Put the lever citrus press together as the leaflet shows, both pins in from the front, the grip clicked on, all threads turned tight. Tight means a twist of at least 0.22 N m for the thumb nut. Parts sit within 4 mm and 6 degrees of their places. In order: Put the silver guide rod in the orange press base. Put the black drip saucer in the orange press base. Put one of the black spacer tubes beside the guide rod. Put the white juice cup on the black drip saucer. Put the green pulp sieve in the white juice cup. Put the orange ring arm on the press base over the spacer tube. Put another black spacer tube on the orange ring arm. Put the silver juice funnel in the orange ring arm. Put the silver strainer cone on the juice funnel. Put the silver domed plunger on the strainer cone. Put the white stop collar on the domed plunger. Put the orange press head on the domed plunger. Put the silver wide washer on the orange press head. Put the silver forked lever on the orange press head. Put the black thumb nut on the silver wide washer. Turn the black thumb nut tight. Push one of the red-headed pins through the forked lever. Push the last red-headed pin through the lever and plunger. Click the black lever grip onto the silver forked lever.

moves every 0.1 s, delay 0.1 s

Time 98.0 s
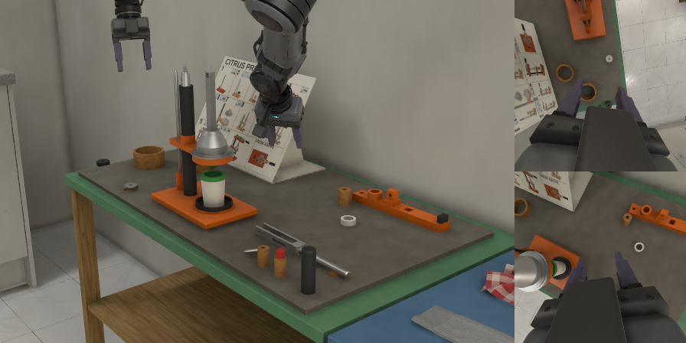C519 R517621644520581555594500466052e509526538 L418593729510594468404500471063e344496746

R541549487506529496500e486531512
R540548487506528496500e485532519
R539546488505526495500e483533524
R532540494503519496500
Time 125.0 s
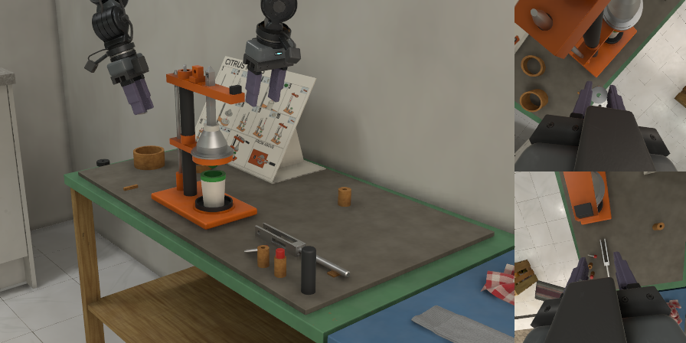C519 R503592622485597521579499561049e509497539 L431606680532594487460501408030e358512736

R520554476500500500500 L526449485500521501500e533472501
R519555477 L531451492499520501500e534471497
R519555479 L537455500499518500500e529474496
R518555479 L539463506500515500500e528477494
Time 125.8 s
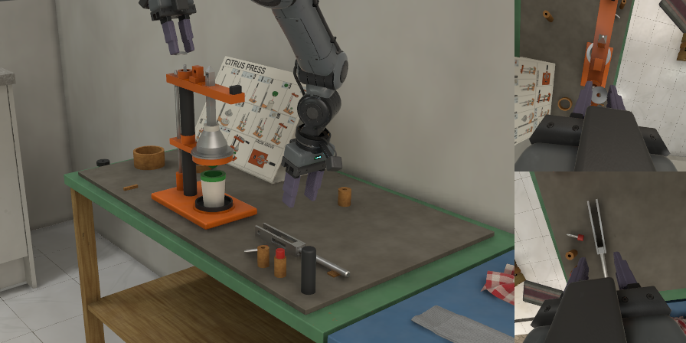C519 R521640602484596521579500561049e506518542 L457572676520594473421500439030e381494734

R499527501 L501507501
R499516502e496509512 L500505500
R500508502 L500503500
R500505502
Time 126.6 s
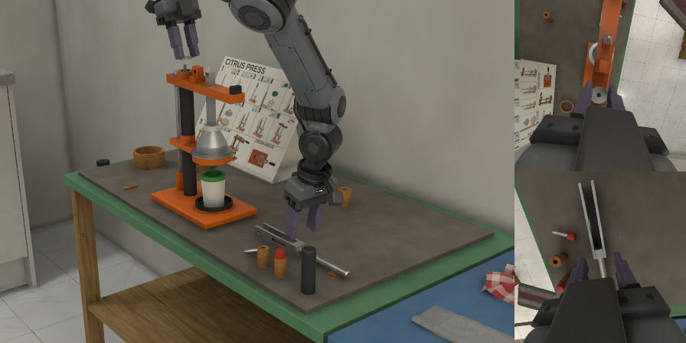C519 R521654602485597521579499561049e503527549 L458576677520594473420500440030e383495733

hold
R499507501 L500503500
R497514502 L499507501
R495519504 L498508501
R496520505 L499508500
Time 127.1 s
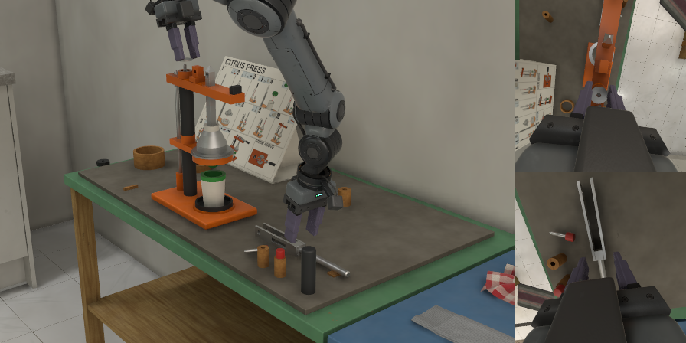C519 R520657602485597521579499561049e502530551 L458577677520594473420500440030e383496733

R497518504 L500509500
R498513502 L500508500
R499506501 L500507500
L500506500
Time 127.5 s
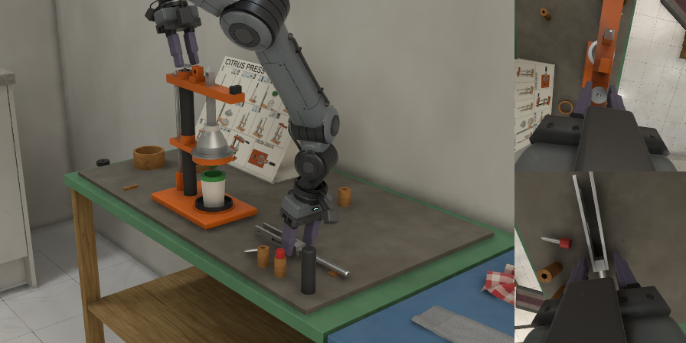C519 R519665604484596521579499561049e498536556 L458581677520594473420500440030e383498733

L501504500
hold
L500500500
hold
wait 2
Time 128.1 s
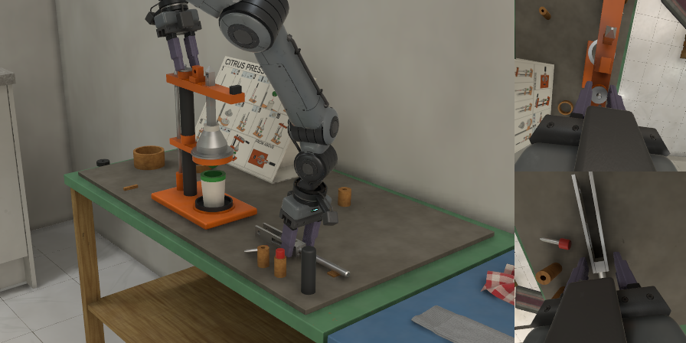C519 R519665604485597521579499561049e498536557 L458582677520594473420500440030e383499733

hold
L500500499
hold
hold
R500501500500500500460 L500500499500500500518
R500501500500500500460
R500500500500500500460
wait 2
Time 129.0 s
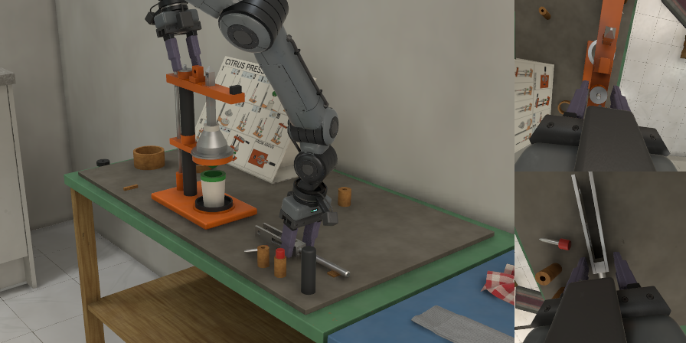C519 R519665604485597521579499561049e498536557 L458582677520594473420500440049e383499733

R500500500500500500461
hold
hold
L500497501
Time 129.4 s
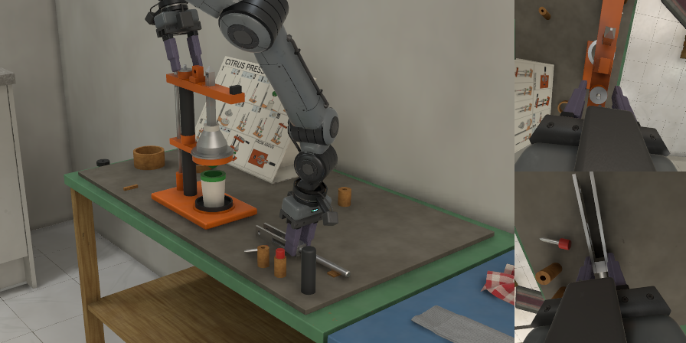C519 R519665604485597521579499561027e498536557 L458582677520594473420500440048e383499733

L498491503
R500496500 L493483509
R500490500 L487476517501500501500
R501479504 L480487525502500501500
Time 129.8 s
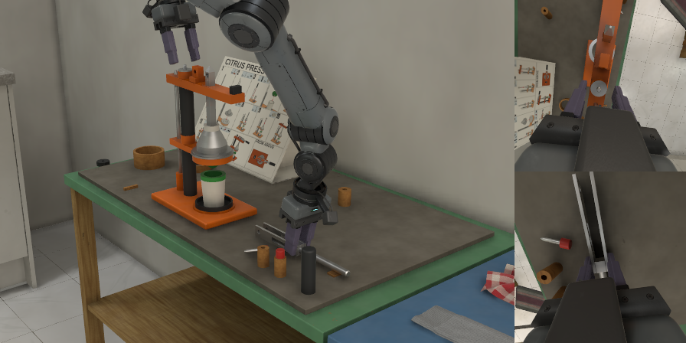C519 R518664604485597521579499561027e498536556 L456577680520594474420500440048e381497734

R501465508 L472513532503500502500e472500508
R500453512 L467532536503500503500e470506507
R499447518 L467537537504500503500
R498445523500500501500e512470492 L467537537504500503500
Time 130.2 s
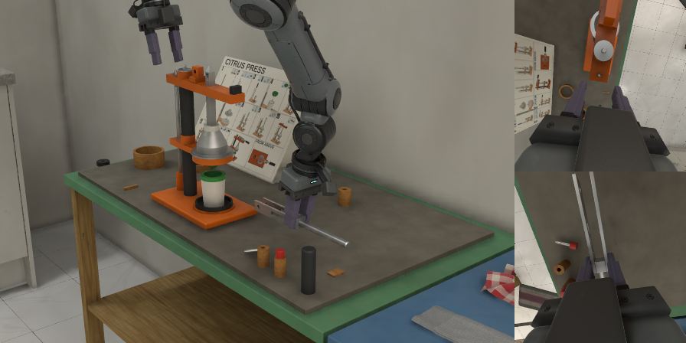C519 R518648608485597521580499561027e503526550 L443584694517596478420500440048e368495737

R498444524e511469498 L468536536504500503500
R498445524e509471499 L468537536504500503500
R498445523e507474499 L467537536504500503500
R498444524e506475501 L466537537504500503500
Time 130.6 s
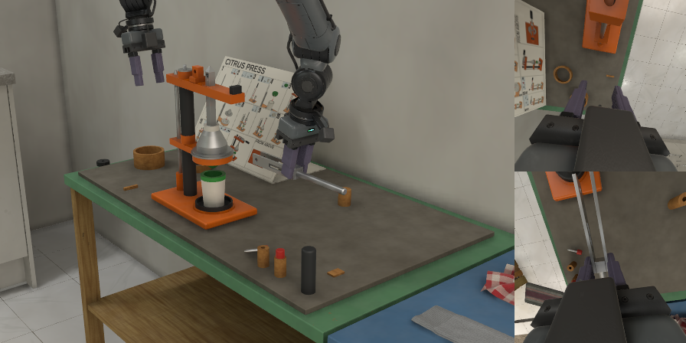C519 R517624618485597521580499560027e508513547 L429600711512598483420500440048e357500738

R498444524e505476503 L468536537504500502500
R496445524e504478505 L468537537504500502500
R492446524e504477508 L467537536504499503500
R485447524501500501500e503476507 L467536536504499503500
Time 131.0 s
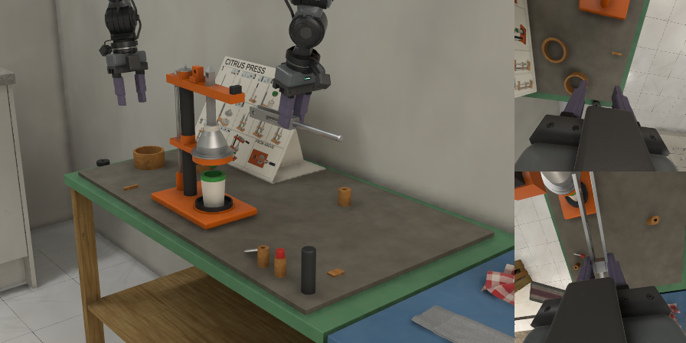C519 R516600628485597521580499560027e510503548 L414617727508599489420500440048e349504738

R479449524 L468536537505500503500
R472454523 L467536536505500503500
R465458522 L467536536504500502500
R459464520 L468537536504500502500
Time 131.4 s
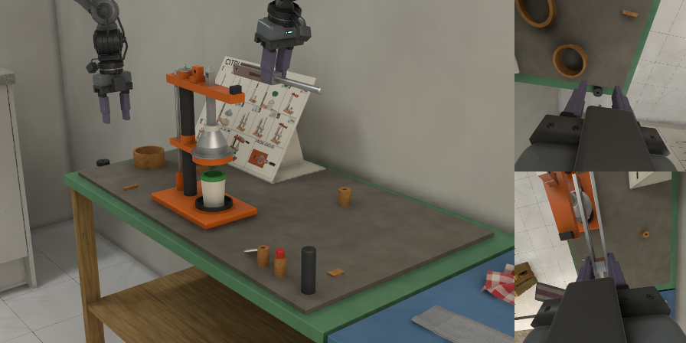C519 R505579638485596522580499560027e511494552 L399633743504600495420500440048e346509737

R455471517 L470537534504500503500
R458481513500499501500e501493515 L476535527503500502500
R466493510e501497514 L485532516502500501500
R478502506e500501510 L494526508
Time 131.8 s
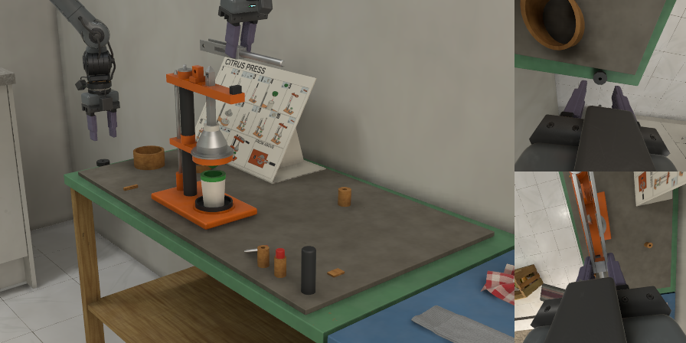C519 R486568645484596522580499561027e511489558 L387649757500600499420500440048e348518735

R490506502e501503504 L499518502501500500500
R497506501e501504501 L501510500
R499505501e500503500 L501505500e505502499
R500503500e500502499 L500503501e505500499
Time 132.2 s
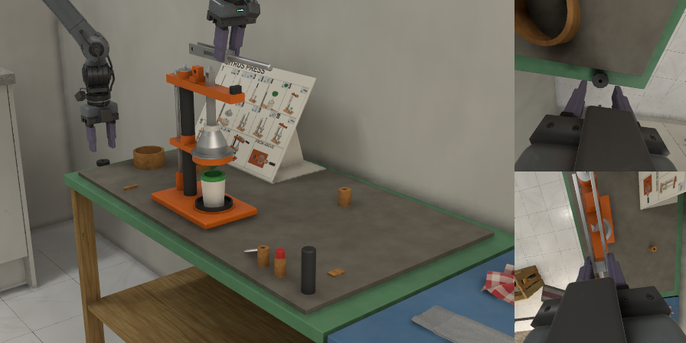C519 R482571646484596522579500561027e511490561 L386657757500600500420500440048e352524732

Re501499499
L501502499
hold
hold
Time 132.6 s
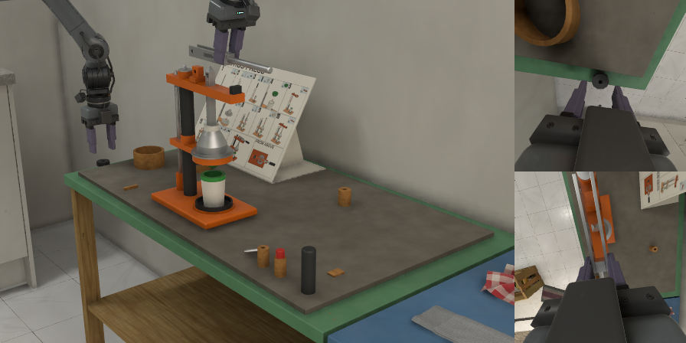C519 R482572646484596522579500561027e511491561 L386657757500600500420500440048e353525732

hold
hold
R501503500501500500500
R501507501
R500508501
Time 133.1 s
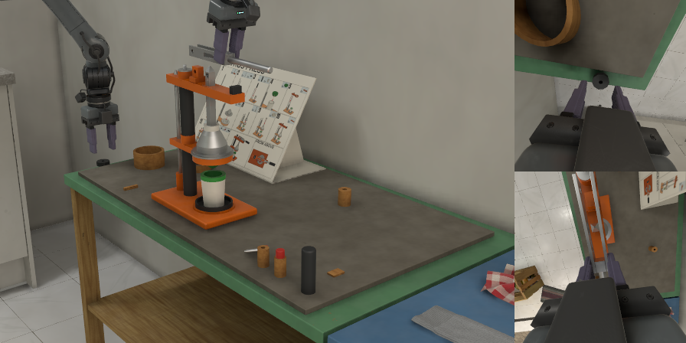C519 R482572646484596522579499561027e511491561 L386657758500600500420500440048e353525732

R500507501 L500501501
R500508500 L499506501
R500508500 L499513500
R500507500 L500518500
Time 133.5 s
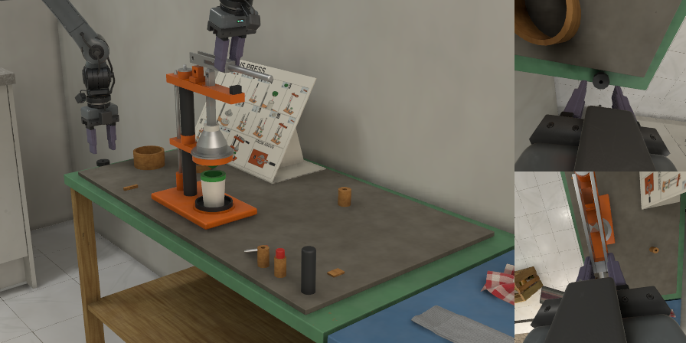C519 R482577647483596523579499561027e511494562 L386658758500600500420500440048e354526732

R501507500 L500520500
R501510499500500499500 L500518500
R501513499 L499513500
R500510499 L500506501
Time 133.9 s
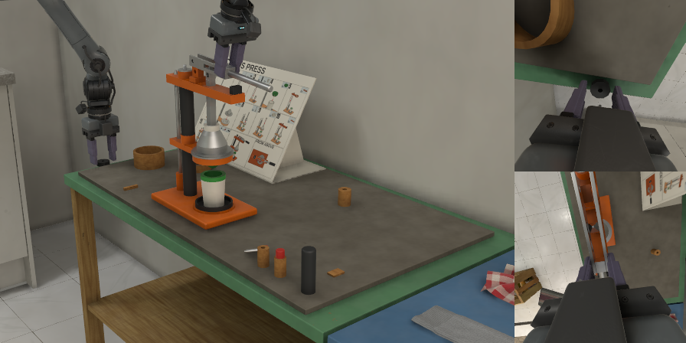C519 R482580647483596524579499561027e511496561 L386667758500600500420500440048e358533728

R500507500
hold
hold
hold
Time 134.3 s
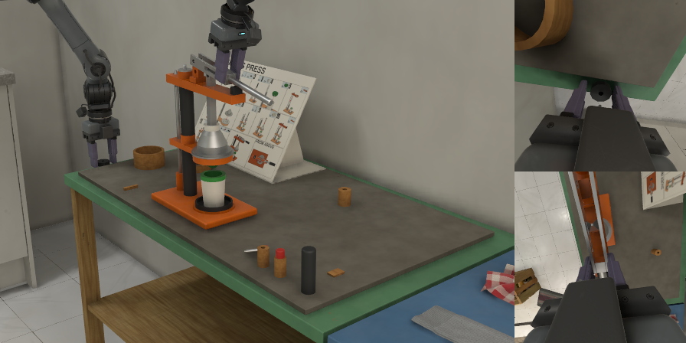C519 R482582647483596524579499561027e511497561 L386668758500600500420500440048e359535727

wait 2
L499500501
hold
L499500500
hold
R499504499
